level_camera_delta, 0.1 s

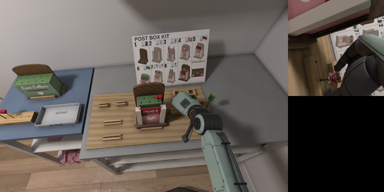R 167 631 375, 31 85 42, -63 -15 76, 26, tips 19 25 148, 19 88 150, 8 52 89, -13 48 79. Base. Camera 1506, -4 82 58, 100 5 0

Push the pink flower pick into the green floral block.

R500500500500500500494t500503500i500497500m500500500r500500500 B500500500
